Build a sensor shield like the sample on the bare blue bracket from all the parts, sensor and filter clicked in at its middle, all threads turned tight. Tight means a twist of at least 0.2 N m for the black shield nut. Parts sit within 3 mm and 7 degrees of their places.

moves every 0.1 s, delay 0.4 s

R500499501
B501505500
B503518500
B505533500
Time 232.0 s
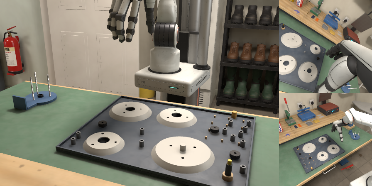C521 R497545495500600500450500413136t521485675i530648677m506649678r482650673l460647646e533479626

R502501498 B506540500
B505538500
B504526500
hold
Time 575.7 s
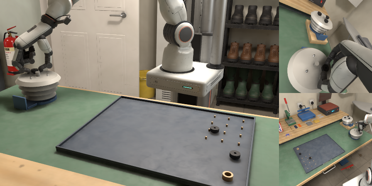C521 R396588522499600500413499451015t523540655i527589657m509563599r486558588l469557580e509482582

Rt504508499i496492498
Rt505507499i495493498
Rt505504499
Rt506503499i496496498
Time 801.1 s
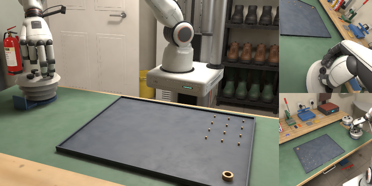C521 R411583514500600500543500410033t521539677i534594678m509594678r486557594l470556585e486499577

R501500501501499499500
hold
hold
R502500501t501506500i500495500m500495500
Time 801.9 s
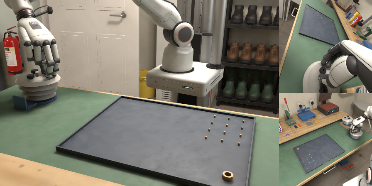C521 R411583514500600500565500424032t521539677i534593678m509594678r486557594l470556585e481505574

Ri500495500m500495500
Ri500495500m500495500
Rt500499500i500495500m500495500
Ri500494500m500500499
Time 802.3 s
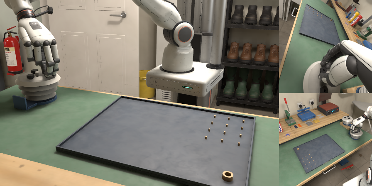C521 R411584514500600500565500424022t521543677i534586678m509587678r486557594l470556585e481505574

Ri500499499m500498499
Rt501512498i499495498m500494497r500501498l501500498
Rt502521495i497491496m500489496r500500496l501500496
Rt502518495i498491497m500490496r500500496
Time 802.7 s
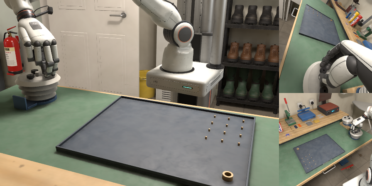C521 R411584514500600500565500424019t521541676i534581678m509582679r486557594l470556585e481505573

Rt501519494i498490496m499489495r500500496l501501496
Rr500500496l501501496
Rr500500496
R501499500500501500500r500501496l500501497
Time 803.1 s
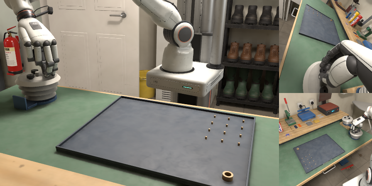C521 R411584514500600500565500424015t522544676i534580678m509582678r486557591l470556582e481505574

R501499500500506500500r500501496l500501497
R501499501500512500500
R501499501500516500500t502520494m500489495r499501496l500501497
R501499500500516500500t503523493i497489496m500487494
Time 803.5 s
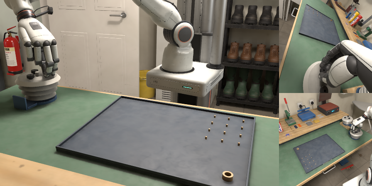C521 R411584514500600500565500424015t522544676i534579678m508582678r486557586l470557578e481505574

R501499500500516501500t504525492i497488496m500486494r499502498l500501498
R501498500500516501500t505524493i497489496r500502499
R500498500500516500500t506518495i498493497m499489495r500502499l500501499
R500498501500515500500r500502499
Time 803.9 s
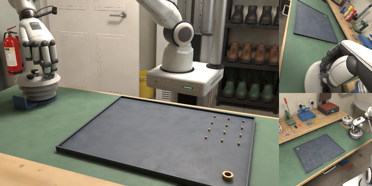C521 R411584514501600500550500413014t519545676i534579677m509582678r486558582l470558574e485499576

R500498501500516501500t508518495r499502499
R501498501500516501500t508521494i497491497m499487494
R501498501499516500500t509524492i497490496m499486493
R501498501500516500500t509527491i497488496m499484493
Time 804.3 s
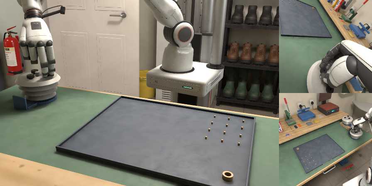C521 R411584514502600501528500404013t517545676i534578677m509582678r486560580l469560572e491494579

R501498501500516500500t510527491
R501498500500516501500t510526491i497488495
R500498501500516501500m499484492
R500498501500516500500
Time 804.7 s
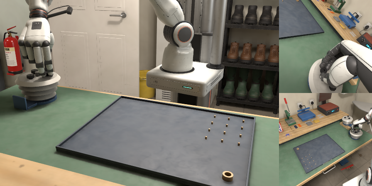C521 R411584514503600500504500400013t518546675i534578677m508582678r485561579l469560572e497489581

R500498501500516500500
R501498501500515500500
R501498501500509501500t512526491
hold
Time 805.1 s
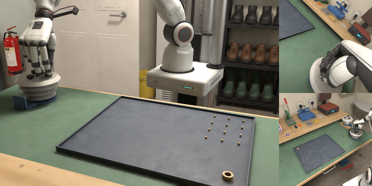C521 R411584514503600500481501402012t517546675i534578677m508582678r485561579l469560572e502485583

hold
Rt509519494i497491496m500488494
R501497500t502507499i499497499m500496499
Rt499500500i500501500m500501500
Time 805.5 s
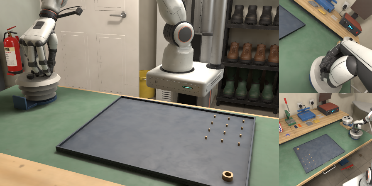C521 R411584514503600499465500406012t517546675i534578677m508582678r485561579l469560572e506483583

Rt499499500m500501500
R501498501t500499500i500502500m500502500
Rt501498499i500502499m500502499
Rt501495500i500507500m500507500r500499502l500499502
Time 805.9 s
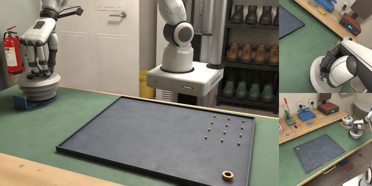C521 R411584514503600499465501406015t517545676i534579677m508583678r485561579l469560572e506483583

Rt503493500i500513500m500509499r500500505l501497506
Rt503495501i499513501r500498505l500498505
Rt503499501i499507501m501503500r500497509l501498507
Rt502502501l500500504
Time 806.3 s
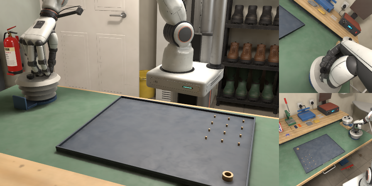C521 R411583514503600499465500406021t518542675i534583677m508586678r485561580l469560573e506483583

Ri500499500r500501505
R501499500500499500500r500500503l501500502
R501498500500493500500r500500503l501500502
R501498501500486500500r500499502
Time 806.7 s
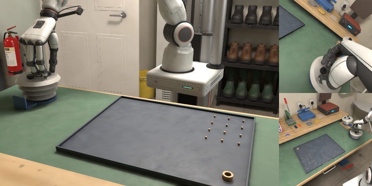C521 R411583514503600499465501406035t521538677i533595678m509594678r486557589l469557580e506483583

R501499501500480500500r500499502l500499502
R500500501500475501500
R500500501500473500500l501499501
R501500501500473500500l501499501
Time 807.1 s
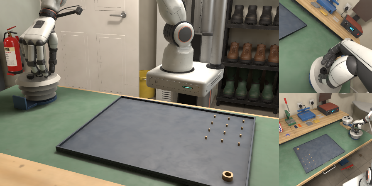C521 R411583514503600500475501403033t521539677i534594678m509593678r486558593l469557583e504484583

R501500500500473500500
R501499500500473500500
R501500501500473499500
R501500501500473499500
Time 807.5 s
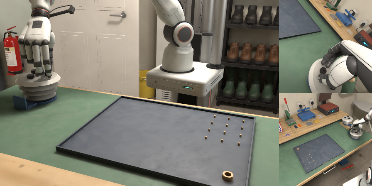C521 R411583514501600501513500401033t521539677i534594678m509593678r486557594l470556584e495491580

R501500500500478500500
R501499500501483500500
R501499501501491499500
R501500501501497499500
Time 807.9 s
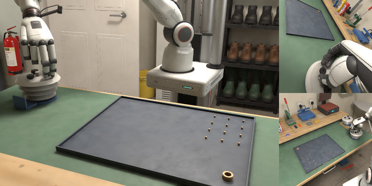C521 R411583514500600500552500415033t521539677i534594678m509593678r486557594l470555585e485500576

hold
hold
Rt500503500i500497500m500497500
R501500500t500506500i500495500m500495500
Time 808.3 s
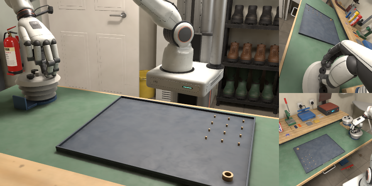C521 R411583514500600500565500424033t521539677i534594678m509593678r486557594l470555585e481505574

Rm500495500
Rt500505500i500495500m500495500
Rt500500499i500495500m500495500
Ri500495500m500495500
R502499500i500495500m500495500
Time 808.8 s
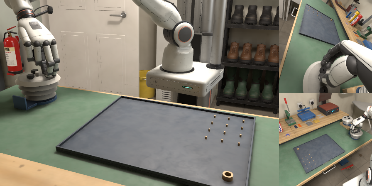C521 R411583514500600501565500424024t521543677i534589678m509589678r486557594l470555585e481505573

Ri500495500m500495500
Rt500500501i500495500m500500499
Ri500494500m500501499
Rt500506499i499498499m500496499r500500499
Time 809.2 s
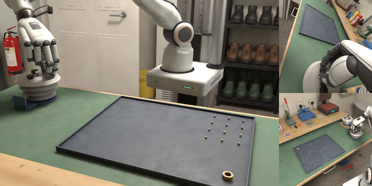C521 R411584514500600500565500424020t521542676i534583678m509583678r486557594l470555585e481505573

Rt501516495i498494497m499490497r500501496l501501497
Rt502518495i498493497r500500496l501501496
Rt502519494i498491497m499490496r500500496
Rt502520494i498490496r500500496l501501496
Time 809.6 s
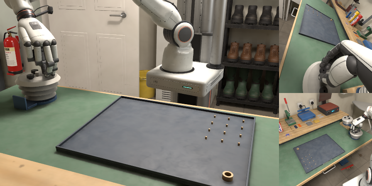C521 R411583514500600500565500424018t521542677i534580679m509583678r486557594l470555585e481505573

Rt502521494i498489496m500489496r500500496
R501499501500501500500r500501496l501501497
R501499501500506500500r500501496l500501497
R501499501500512500500
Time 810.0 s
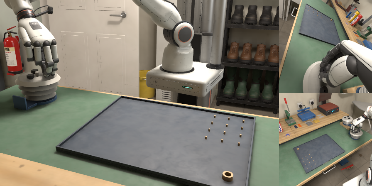C521 R411584514500600500565500424014t522544676i533580678m508581678r486557589l470556580e481505573

R501499501500516500500t502524492i498489496m499487494r500501496l500501497
R501499501500516501500t503527491i497488495m499486493r500501496l500501497
R500499500500516501500t505530490i497487495m499484492l500501497
R500498500500516500500t507529490r499502498
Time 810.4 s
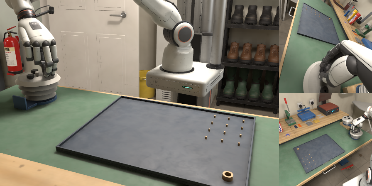C521 R411584514501600501558500418014t521544676i534579678m509581678r486558584l470558576e483502575

R500498500500516500500
R500498500500516501500t509529490r499502499
R501498501500516501500
R501498501500515501500t511529490
